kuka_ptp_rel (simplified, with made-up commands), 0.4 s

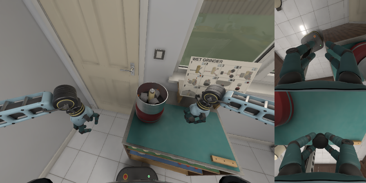R joints 92 80 -107 121 -98 77 -35, 384 -326 1034, 0 0 -100, -23 -97 0, 20, tips 19 -18 130, 19 19 131, -19 19 130, -19 -19 131. L joints 96 76 -103 138 -95 84 32, 335 241 1080, 0 0 -100, 86 -51 0, 26, tips 18 21 131, 19 -21 131, -19 -21 131, -19 21 131. Torso joints 843. Base. Camera 132 -1 1543, 68 -1 -73, -1 -100 0

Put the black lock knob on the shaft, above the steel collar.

R: PTP_REL {A1 3.19, A2 -14.63, A3 5.73, A4 -8.25, A5 6.89, A6 6.10, A7 -21.95}
R: GRIP(5.9)
L: PTP_REL {A1 0.00, A2 0.09, A3 -0.01, A4 0.14, A5 -0.05, A6 0.00, A7 0.06}
L: GRIP(25.9)
